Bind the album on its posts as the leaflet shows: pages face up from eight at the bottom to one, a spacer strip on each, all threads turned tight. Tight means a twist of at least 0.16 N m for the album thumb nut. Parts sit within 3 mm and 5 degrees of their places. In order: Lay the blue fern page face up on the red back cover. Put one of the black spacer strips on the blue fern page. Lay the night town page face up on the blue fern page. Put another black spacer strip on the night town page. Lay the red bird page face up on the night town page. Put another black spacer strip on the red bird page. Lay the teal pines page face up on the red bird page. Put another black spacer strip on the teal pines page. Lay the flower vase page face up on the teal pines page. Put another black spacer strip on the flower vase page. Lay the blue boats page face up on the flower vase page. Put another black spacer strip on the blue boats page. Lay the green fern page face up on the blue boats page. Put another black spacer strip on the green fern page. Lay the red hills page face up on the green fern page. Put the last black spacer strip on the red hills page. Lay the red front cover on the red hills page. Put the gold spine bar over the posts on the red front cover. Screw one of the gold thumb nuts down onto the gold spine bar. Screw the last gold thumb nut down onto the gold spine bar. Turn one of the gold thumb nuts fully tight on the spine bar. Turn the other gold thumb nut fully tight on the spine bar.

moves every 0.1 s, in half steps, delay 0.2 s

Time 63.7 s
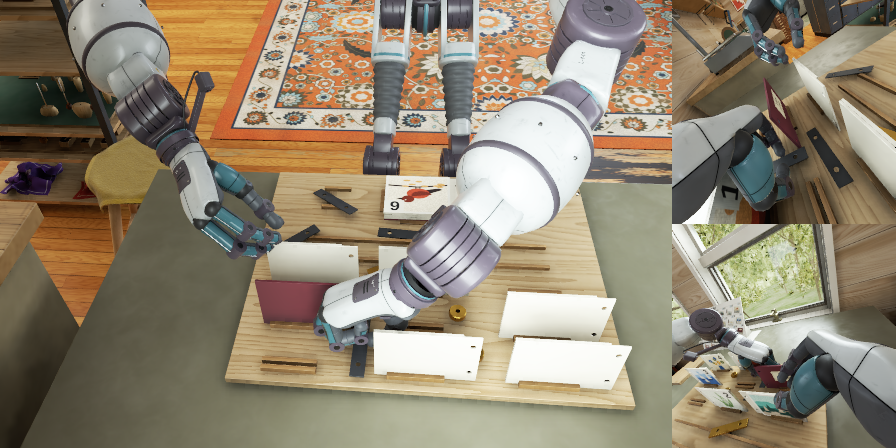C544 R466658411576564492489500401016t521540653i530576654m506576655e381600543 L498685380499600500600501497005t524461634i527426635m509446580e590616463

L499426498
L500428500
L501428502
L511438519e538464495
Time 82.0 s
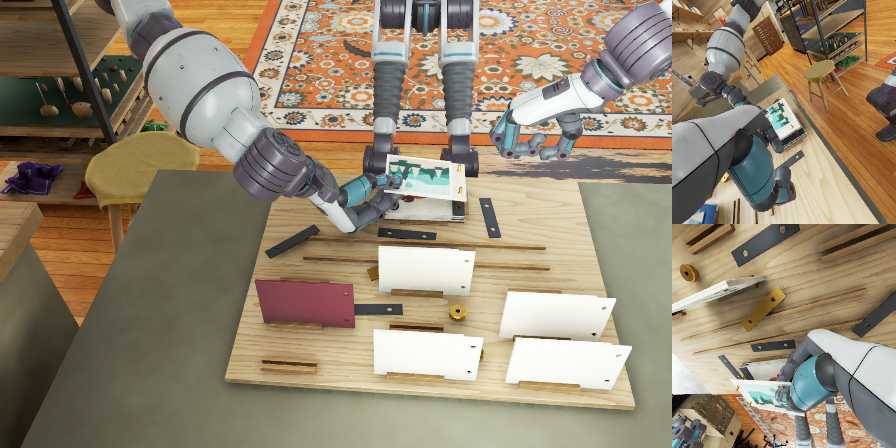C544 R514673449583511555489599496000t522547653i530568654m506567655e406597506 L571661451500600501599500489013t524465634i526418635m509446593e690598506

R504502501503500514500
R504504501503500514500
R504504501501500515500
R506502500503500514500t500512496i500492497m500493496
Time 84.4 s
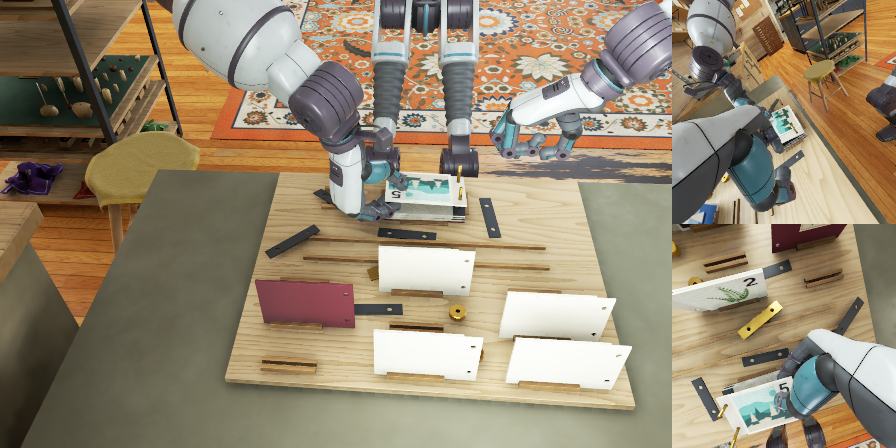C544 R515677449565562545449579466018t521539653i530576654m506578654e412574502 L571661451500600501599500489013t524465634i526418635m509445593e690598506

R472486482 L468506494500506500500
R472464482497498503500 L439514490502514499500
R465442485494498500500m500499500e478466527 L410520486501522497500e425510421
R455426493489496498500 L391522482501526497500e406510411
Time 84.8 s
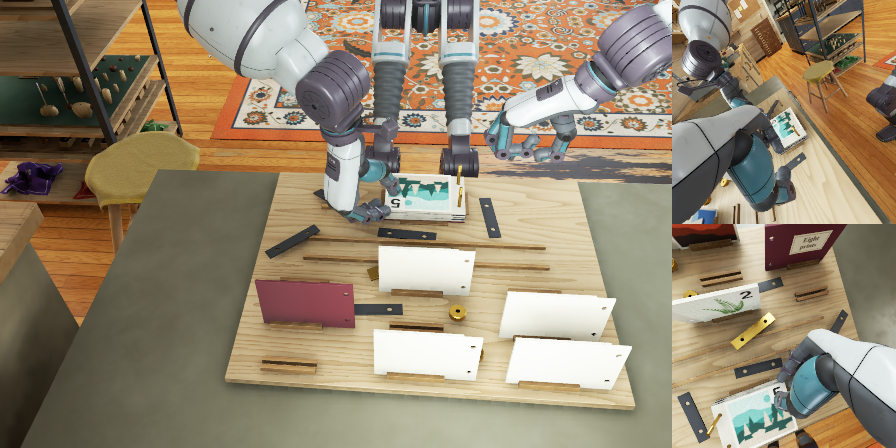C544 R510675446559570540442571461017t521540653i530576654m506577655e414569501 L567662451500600501599500486013t524465634i526418635m509446593e688599504

R433424509478490493500 L385522482501528497500e393516411
R411436526466486489500 L384524485501528497500e385520416
R401440532461484486500 L383522483499528498500e382520426
R399442532460484485500 L386524484501528497500e378520434
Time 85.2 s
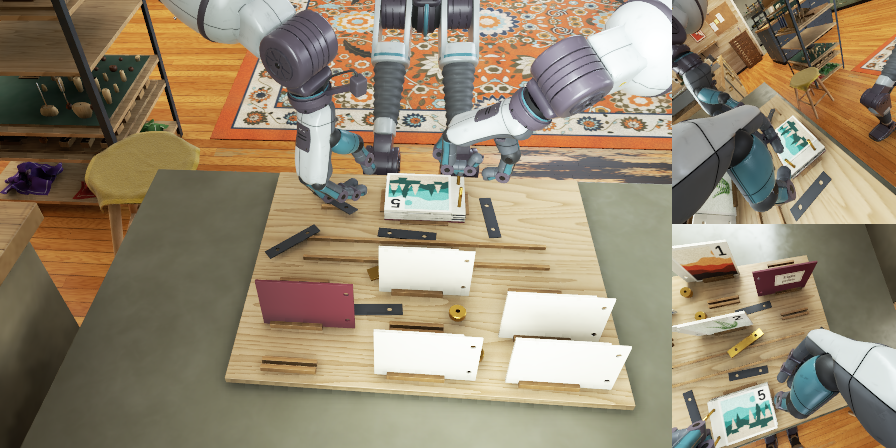C544 R498661445559573534446567449017t521540653i530576654m506577655e405562512 L544667447502600503594499467013t524465634i526418635m509445593e669602486

R400444530458484485500 L389524483501526497500e377518442
R400446530459484487500 L391524482499526498500e373518450
R401444532461482486500 L389522483499526498500e368518458
R401444532461482486500 L390522484501528497500e362514465
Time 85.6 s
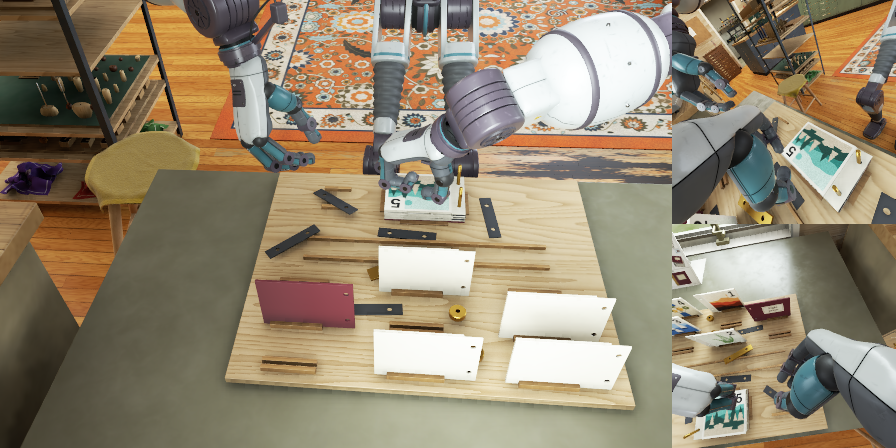C544 R476649451563576519460552424016t521540653i530576654m506577655e383567544 L520672443504600504585498448013t524465634i526418635m509446593e642606471

R400446530459484485500 L388524483501528497500e354516474
R396444529458484483500 L385526482499528498500e350516484
R396444529459484485500 L388524483499526498500e349510493
R402448529461484486500 L395522485499526498500e350508503
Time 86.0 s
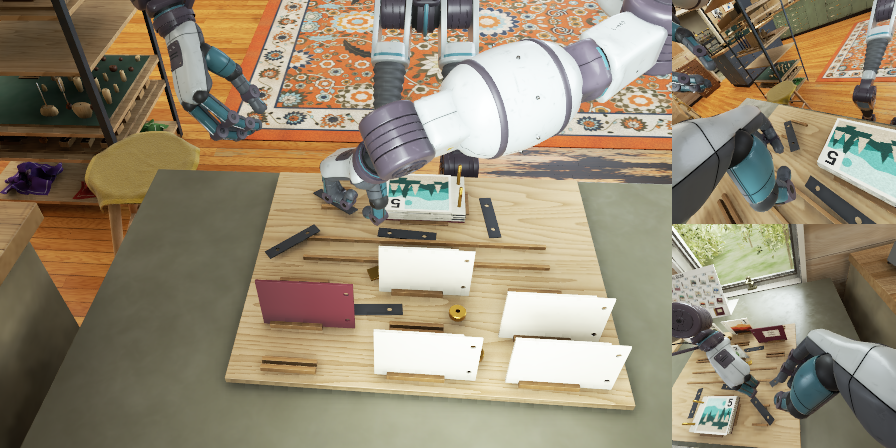C544 R455636457568573504475529408016t521540653i530576654m506577655e372581578 L496677439506600504573498431013t524465634i526418635m509446593e612610463

R420458525467486486500 L412518487499522498500e370506511
R440466515475490490500 L435512490499516498500e398502513
R467480508487494494500e503510525 L465508491497508499500
R490492502e500496506 L488502496
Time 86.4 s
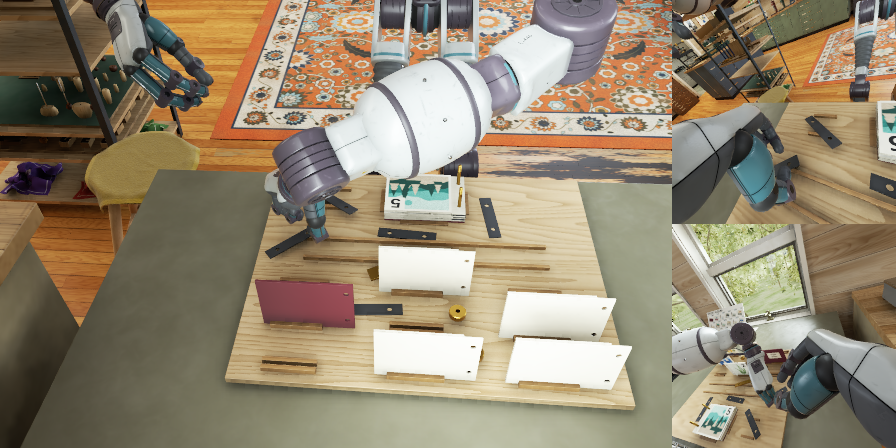C544 R436626463575566493487505401016t521540653i530576654m506577655e371595602 L475681437508600504559498419013t524465634i526418635m509445593e580613464

L501500497
hold
hold
hold
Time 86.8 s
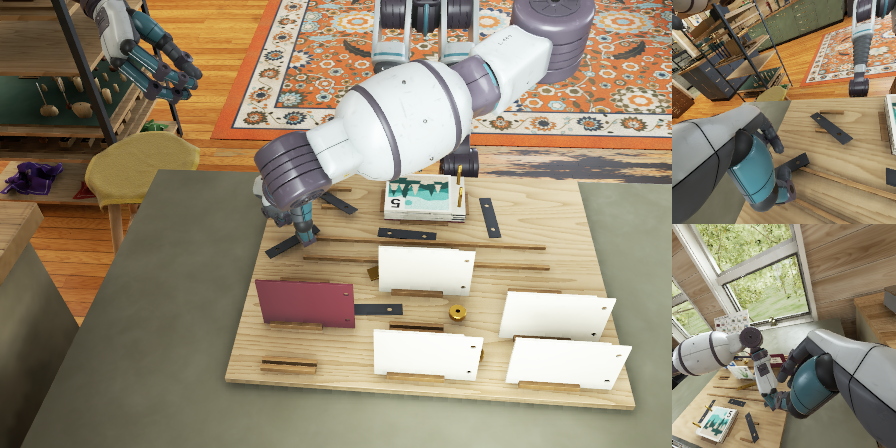C544 R434624463576565492489501401016t521540653i530576654m506577655e371596605 L472682436509600503557497418013t524465634i526418635m509445593e573613465

hold
L502514499
L502526499
L500530500
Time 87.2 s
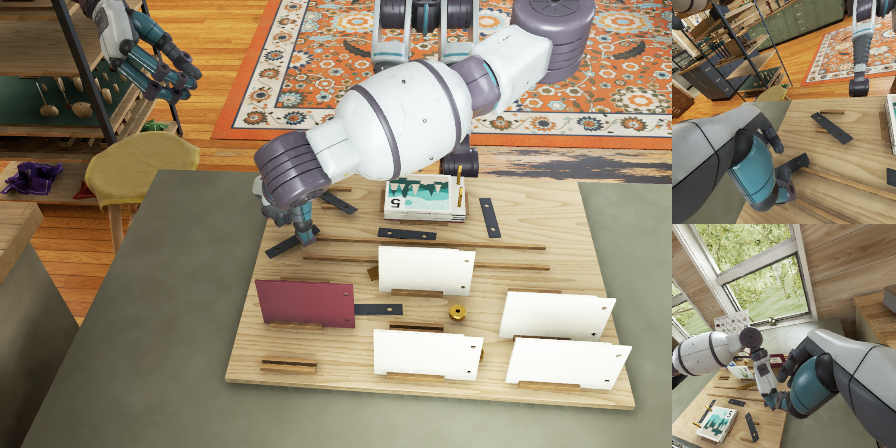C544 R434624463576565492489502401016t521540653i530576654m506577655e371596605 L472682436509600503558497418013t524465634i526418635m509446593e573613465

L499522498
L500512500
hold
R500500500 L500500500
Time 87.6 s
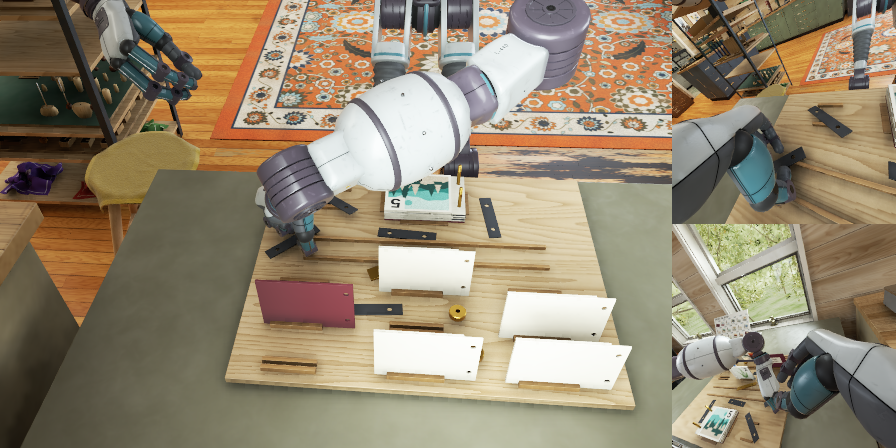C544 R434624463576565492489502401016t521540653i530576654m506577655e371596605 L472688436509600503558497418013t524465634i526418635m509445593e572616466

hold
Lt500498500i500502500
Lt500495500i500505500
hold
Li501505500
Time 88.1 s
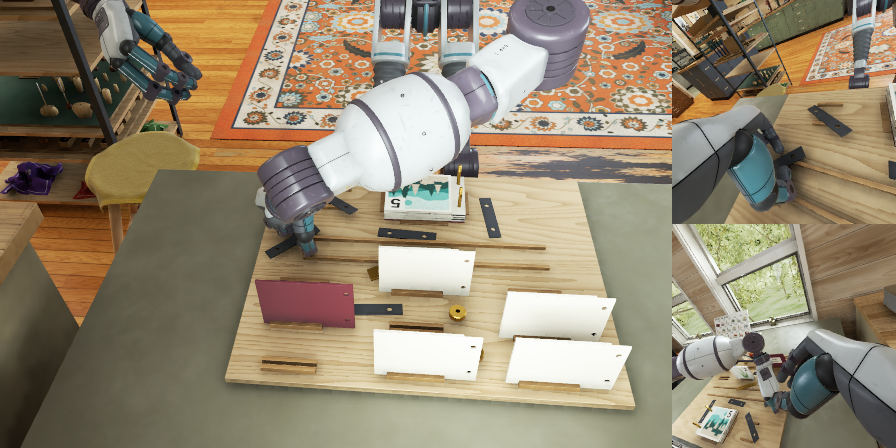C544 R434624463576565492489502401016t521540653i530576654m506577655e371596605 L472688436509600503558497418011t524464634i526419635m509446593e572616466

Li501505500
Lt500499500i501505500
Lt500501499i500502499
Lt500497498i500504497m500500497
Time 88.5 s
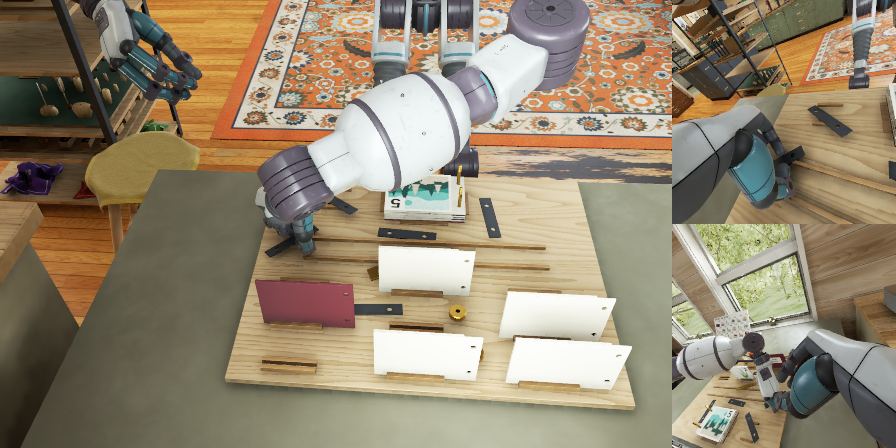C544 R434624463576565492489502401016t521540653i530576654m506577655e371596605 L472688436509600503558497418005t524461634i527425636m509445593e572616466

Lt501494497i501506496m500501496
Lt501493496i501506496m500501496
Lt501491497i502508496m500500496
Lm500500496
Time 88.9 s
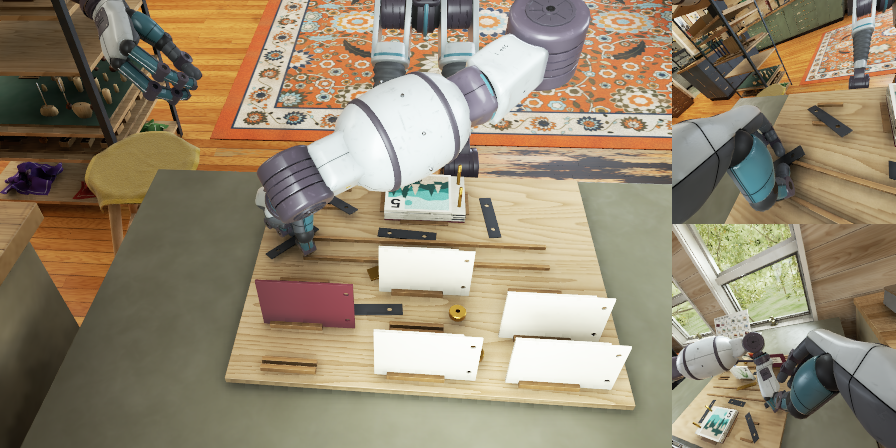C544 R434624463576565492489502401016t521540653i530576654m506577655e371596605 L472688436509600503558497418004t524461633i527426635m509446590e572616466

Lt501493498m500500496
Lt500493498i501509496m500500496
hold
Lm500500496
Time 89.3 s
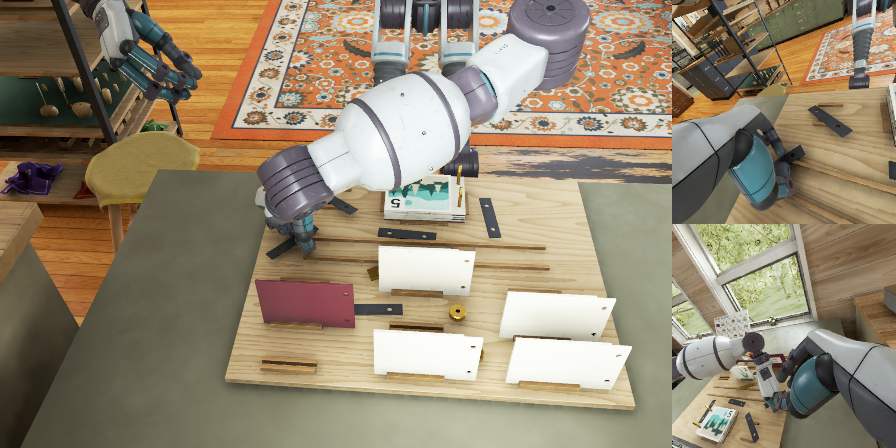C544 R434624463576565492489502401016t521540653i530576654m506577655e371596605 L472688436509600503558497418003t525460632i527426636m509446585e572616466

L500500500
L503484501
L507462502500498500500m500499498
L531444508500490500500e563470486
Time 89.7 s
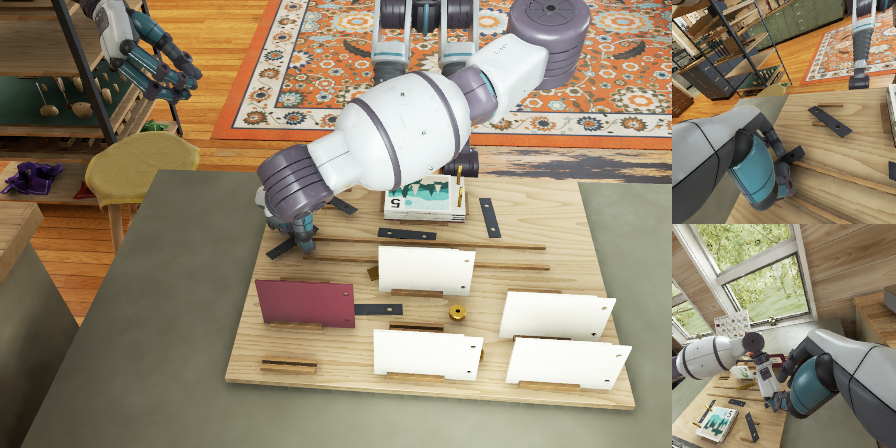C544 R434624463576565492489502401016t521540653i530576654m506577655e371596605 L472687436509600503558497418003t524460633i527426636m509446580e572616466

L559440517499480503500e610468479
L585444524499470504500e650472484
L602452529500464506500e669480496
L612464532500462506500e674484509
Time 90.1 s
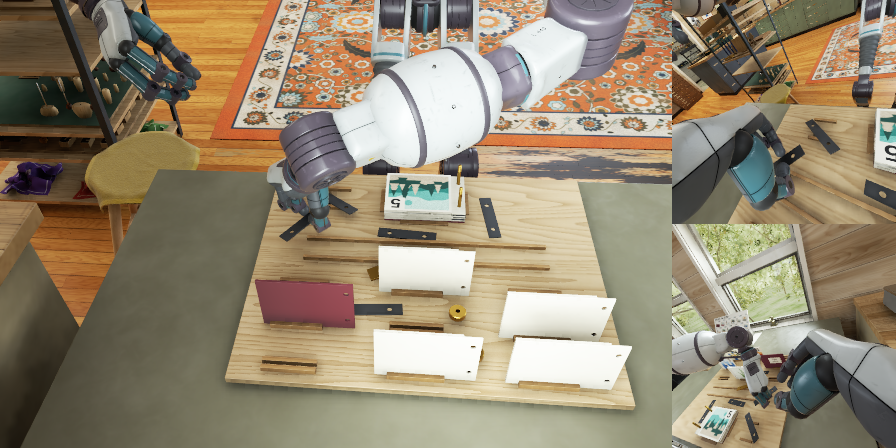C544 R433624463576564492489502401016t521540653i530576654m506577655e371596605 L480676438508600502566496425004t524460633i527426636m509445579e585610463

L614474533500460506500e672486523
L615486537502458506500e669490537
L615494537502458506500e663492550
L617500536500460506500e656492561
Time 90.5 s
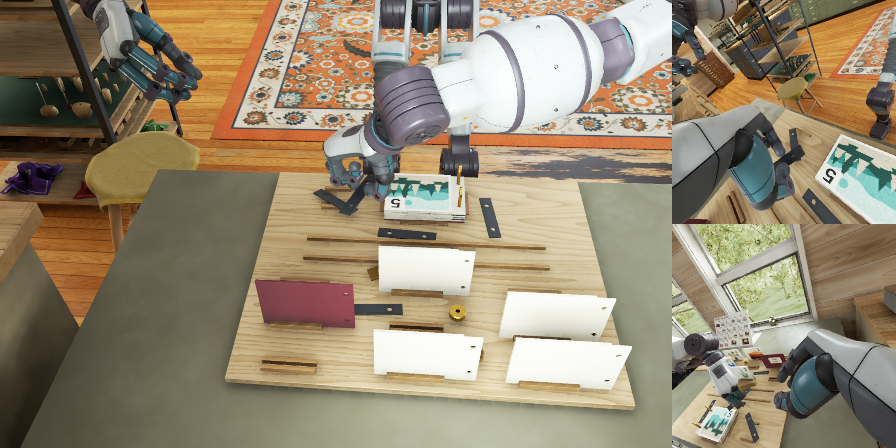C544 R434624463576564492489502401016t521540653i530576654m506577655e371596605 L503669445503600502584498446004t524460633i527426636m509445579e621606464

L617502534500460506500e647494570
L610500534500462506500e636488576
L601500532499464504500e620488578
L580502526501472504500e590494567
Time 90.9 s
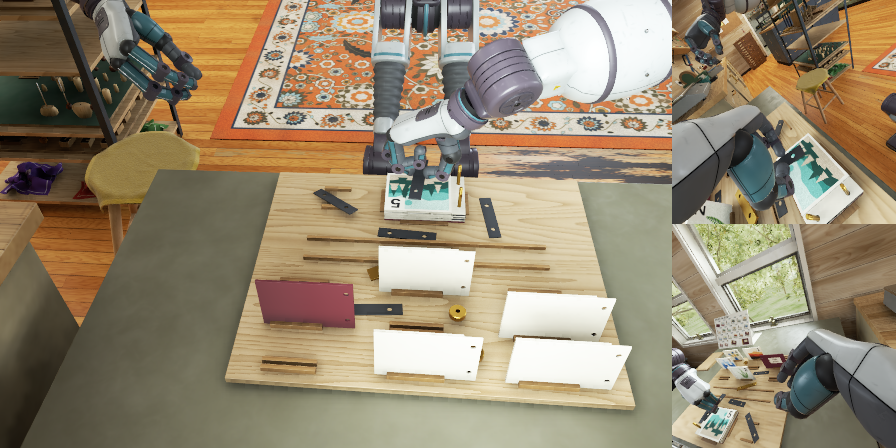C544 R434624463576564492489501401016t521540653i530576654m506577655e371596605 L528668453498600501597502475004t524460633i527426636m509445579e655604477

L556500518501480502500e560492548
L529502509
L509502501502498499500
hold
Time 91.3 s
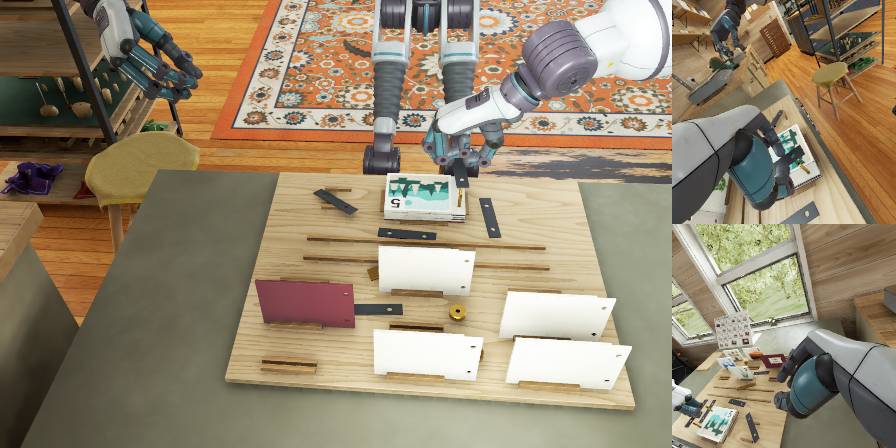C544 R434624463576565492489502401016t521540653i530576654m506577655e371596605 L544668458496600500600504493004t524460633i527426636m509445579e675601491

hold
hold
hold
hold
L500502500496506501500
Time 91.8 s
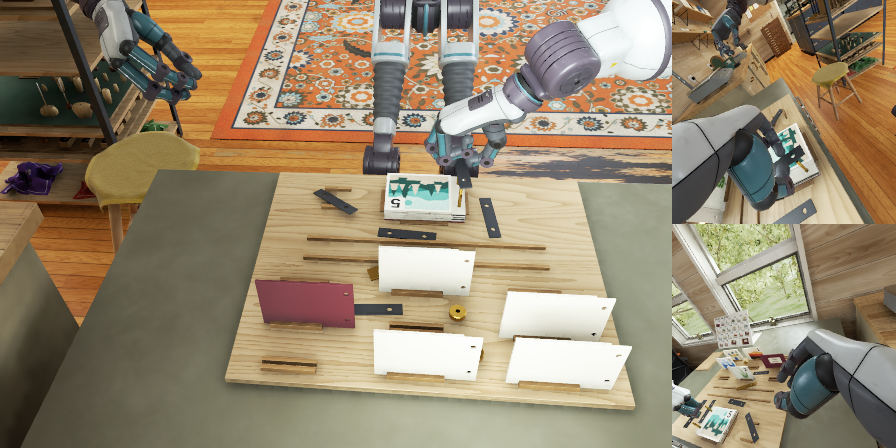C544 R434624463576565492489502401016t521540653i530576654m506577655e371596605 L544668458496600501600504494004t524460633i527426636m509445579e676601492

L499502498495512504500
L500502500495514504500
L500502500495514504500
L499506498
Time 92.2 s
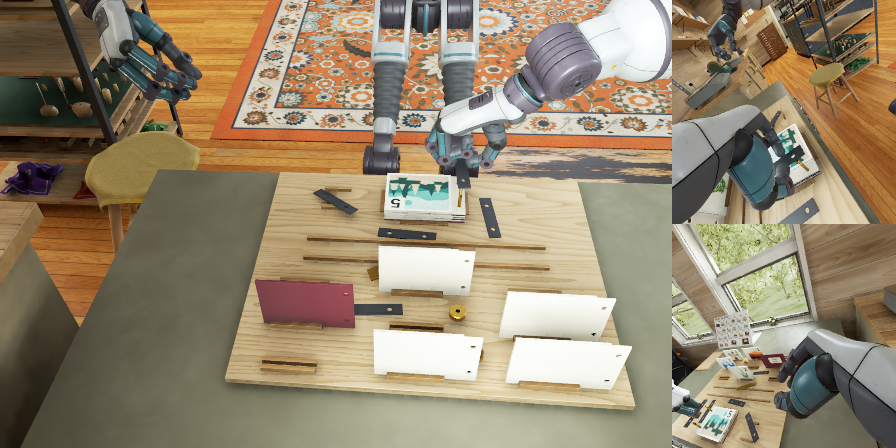C544 R434624463576565492489502401016t521540653i530576654m506577655e371596605 L544669458494600499599506488004t524460633i527426636m509445579e676602492

L499510498
L500512500
L500512500
L500512500
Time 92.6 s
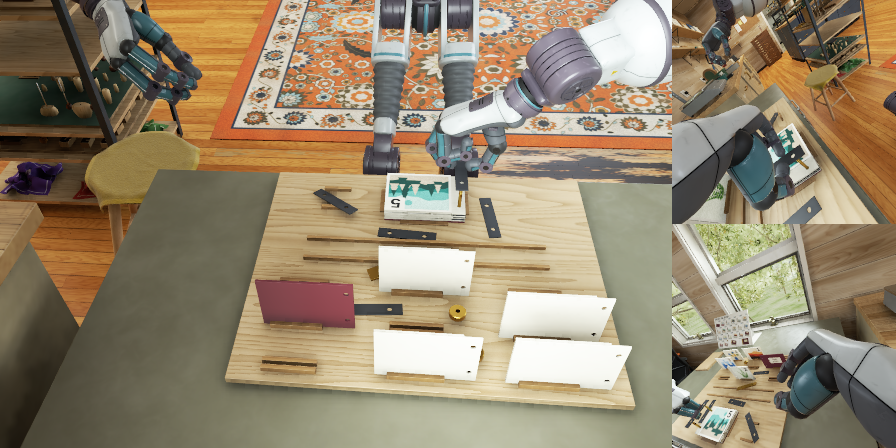C544 R434624463576565492489502401016t521540653i530576654m506577655e371596605 L544670457493600498598507483004t524460633i527426636m509445579e676604492

L500512500
L500512500
L500510500
hold
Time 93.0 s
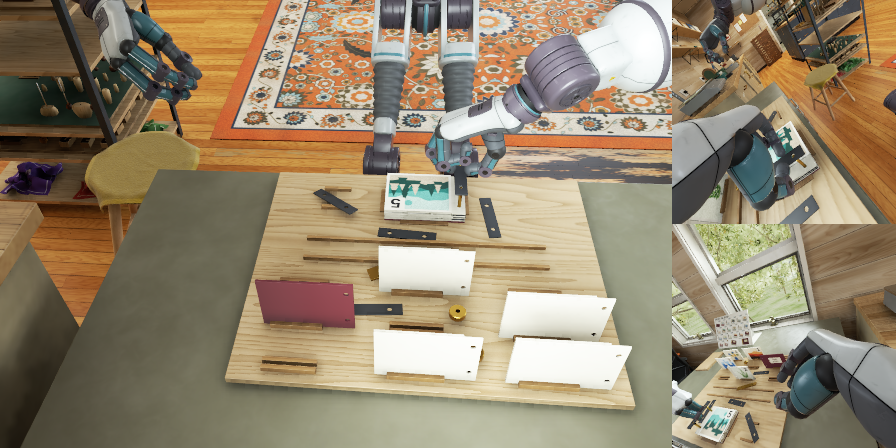C544 R434624463576565492489502401016t521540653i530576654m506577655e371596605 L544673457493600498598507483004t524460633i527426636m509445579e676605492

L500502500
hold
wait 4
L502516499501500502500i502509495m500499500e501504502
L503532501501502504500e501512504
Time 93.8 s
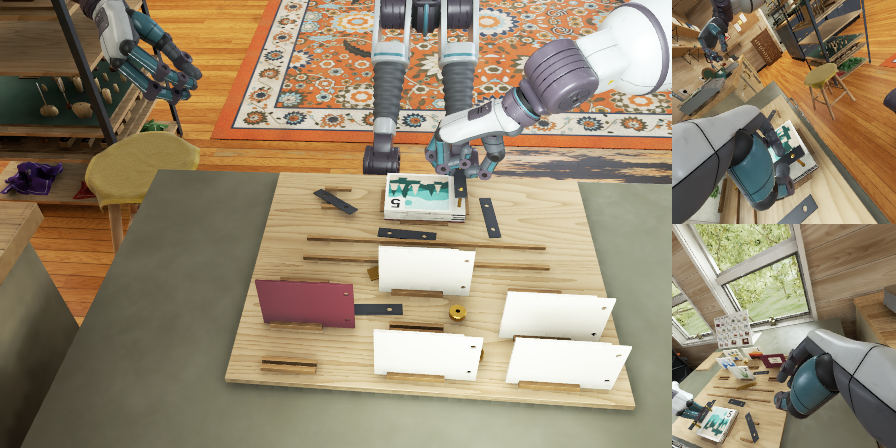C544 R434624463576565492489502401016t521540653i530576654m506577655e371596605 L544674457493600498598507483004t524460633i527426636m509445579e676606492

L503540501502502506500t500495499i501507496
L501536502t500498500i501505497m500500502
L500520500i501504497m500501504
L500506500t500498499i501504498m500501505
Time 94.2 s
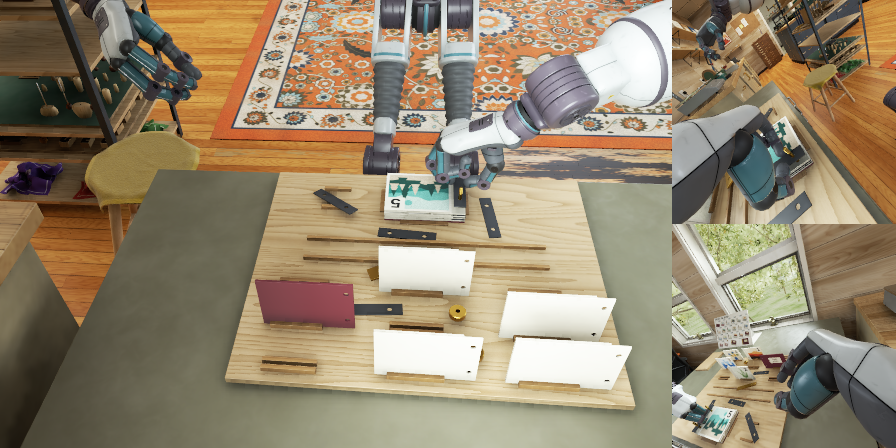C544 R434624463576565492489502401016t521540653i530576654m506577655e371596605 L544681458490599499598510482004t524460634i527427635m509444579e676609493

hold
Lm500500503
R505500496t500498500i500502500m500502500 Li500502499m500500501
R525504480 Lt500499500i500501500m500500499
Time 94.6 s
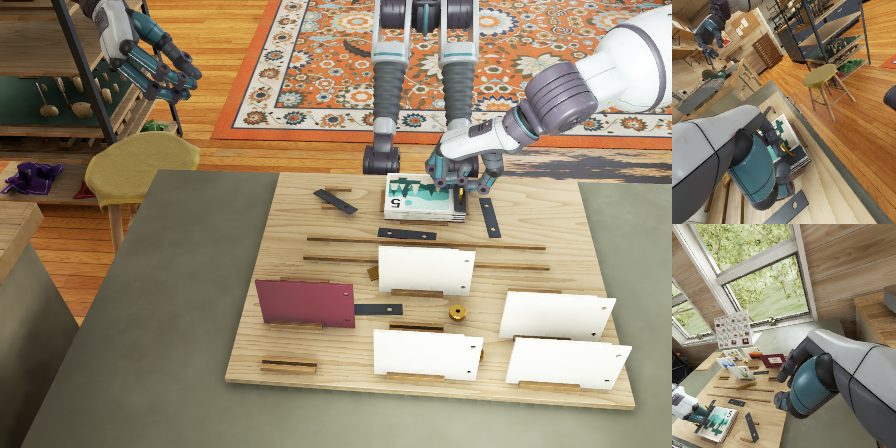C544 R434624463576565492489502401016t521540653i530576654m506577655e371596605 L544682458490599499598510482004t525461634i527427635m509445584e676610493

R549510459 Lt500501500i500499500
R571514438
R584518427 L499502498501500502500t500502500i500498500
R592518424498500501500 Lt500502500
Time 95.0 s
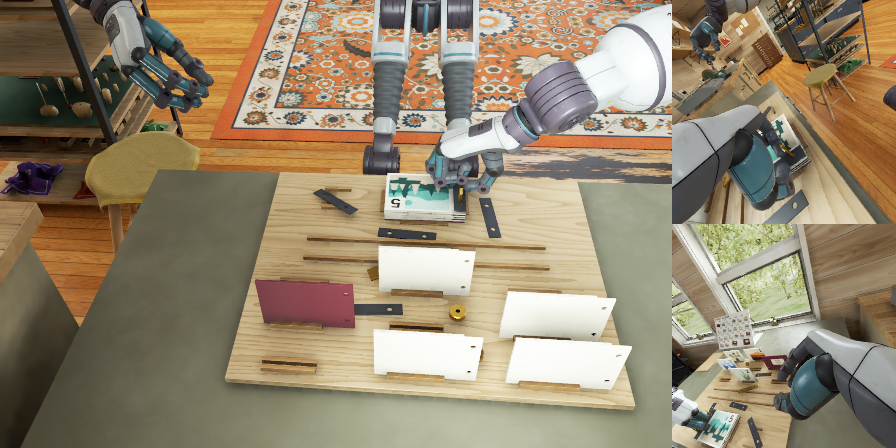C544 R441625457576565493489502401020t521538653i530578654m506578655e371593600 L544682458490599499598510482004t525461634i527427635m509445584e676610493

R594518424e512452387 L500498500t500504500i499496500
R594518424 L501482502t500505500i499493500m500500504
R593516422 L503466501t500503500m500501506
R593520422 L513448495499498498500t500500499m500500507e513470506
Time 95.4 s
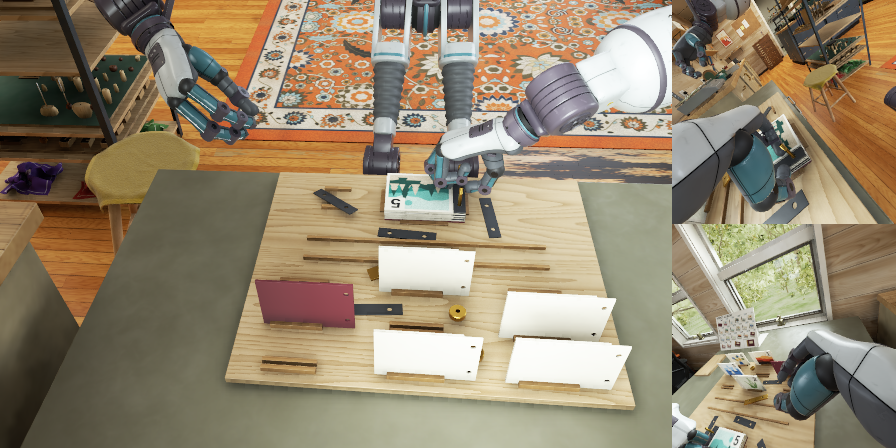C544 R460629441576565493490501401020t521538653i530578654m506578655e372584577 L544682458489599499598510482009t524464634i526423635m509445584e676610494

R591518422e540468381 L527436492501496496500m500500505e519464512
R591518422 L555440488502496493500e533464526
R591518422 L579454484504494492500m500500502e544468539
R593516422e554498391 L591464480501492491500e546470545
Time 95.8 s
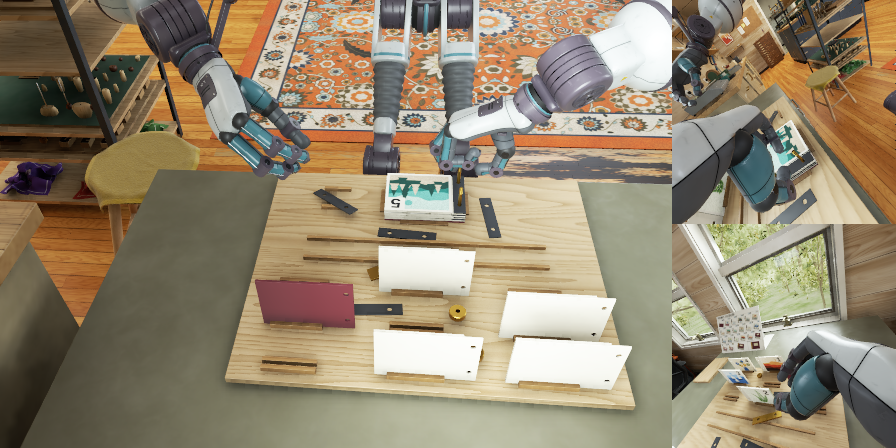C544 R480633424576565493490501401020t521538653i530578654m506578655e379575551 L548670457491600498598508484013t524465633i526418635m509446591e679605495

R595516421 L589470481501494491500e538476541
R590520421 L569476484502496493500e529482532
R588520419497502499500 L547482489502496495500
R588526419 L524492496
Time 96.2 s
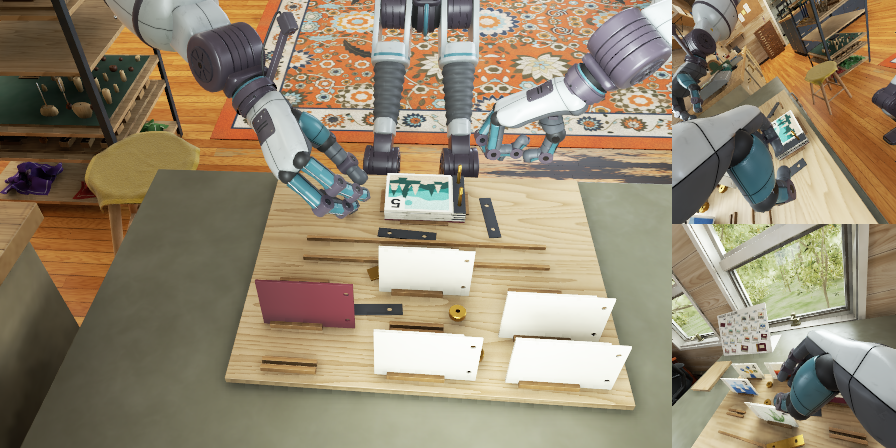C544 R501637408576565493490501401020t521538653i530578654m506578655e391573527 L567663453497600499599503489013t524465633i526418635m509446593e688599504

R588528421 L508498497
R587532422
R587536422e583532423
R587538422
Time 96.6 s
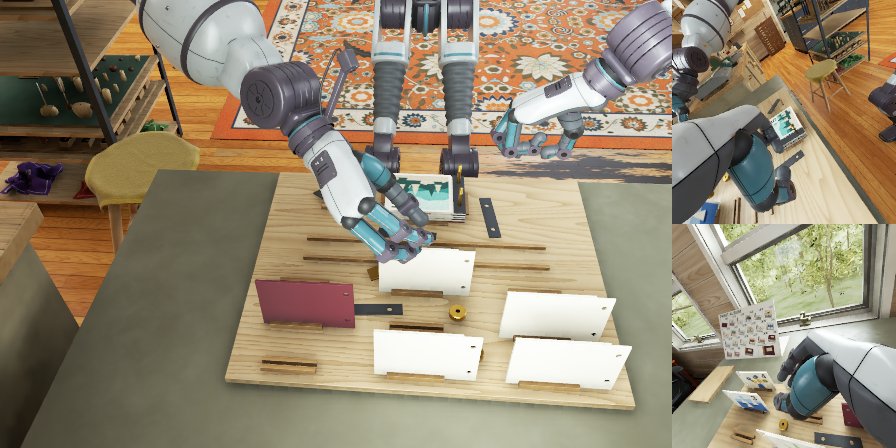C544 R520643391576564493490501401020t521538653i530578654m506578655e407577506 L572661452499600500599501490013t524465633i526418635m509446593e691597507

R587538422
R582538426
R577534430
R560526442e582518457
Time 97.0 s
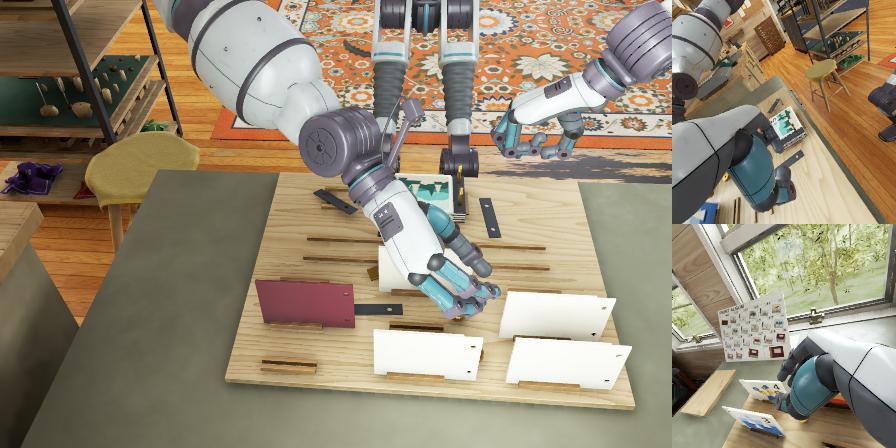C544 R539651375576564493490501401020t521538653i530578654m506578655e427583490 L572661452499600500599501490013t524465633i526418635m509446593e691597507

R541518460
R519506476
R503502490498500501500
hold
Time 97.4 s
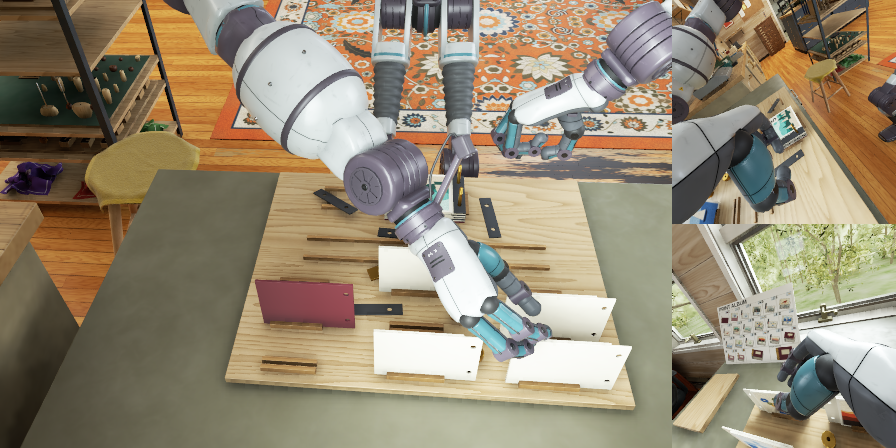C544 R552657365576564492490501401020t521538653i530578654m506578655e444587481 L572661452499600500599501490013t524465633i526418635m509446593e691597507

hold
hold
hold
R499500498
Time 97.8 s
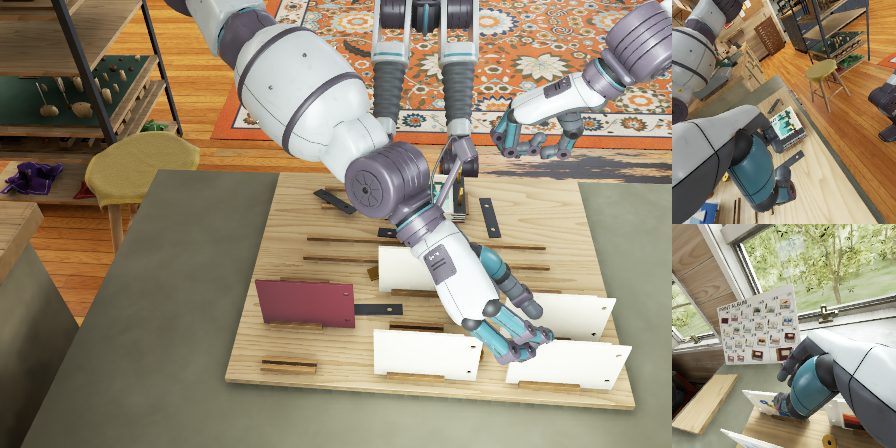C544 R551657365576565492490500401020t521538653i530578654m506578655e445588480 L571661452499600500599501490013t524465633i526418635m509446593e691597507

hold
hold
R497524499500502500500
R497548497
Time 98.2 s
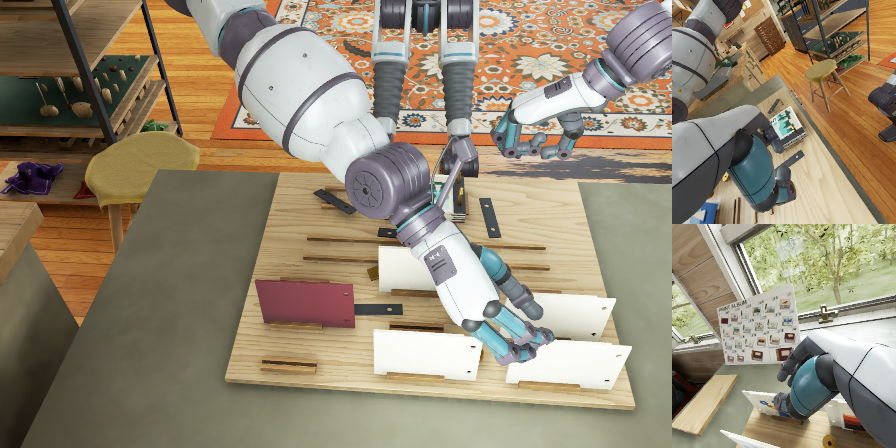C544 R551657364576565492490500401020t521538653i530578654m506578655e445588480 L572661452499600500599501490013t524465633i526418635m509446593e691597507

R497556499502502499500
R499546498
R500526500
hold
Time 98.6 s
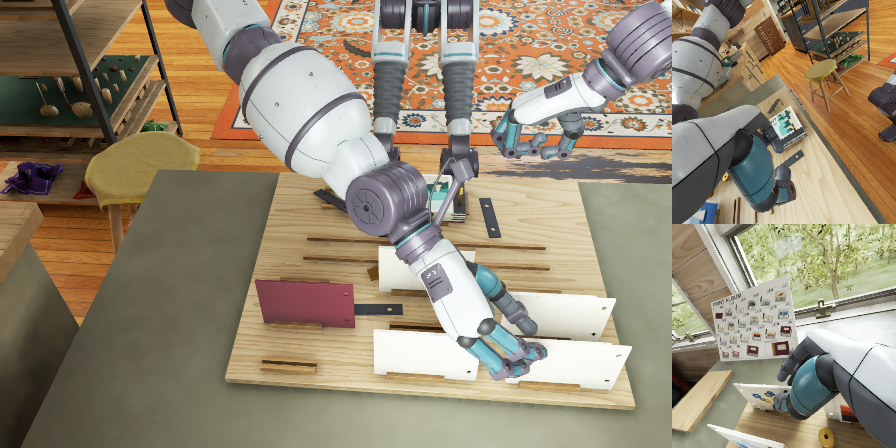C544 R551665364576565491488501401020t521538653i530578654m506578655e446592480 L572661452499600500599501490013t524465633i526418635m509446593e691597507

hold
R500500500
Rt500501500i500499500m500498500 L503500501
Rt500505500i500496500m500495500 L522496501
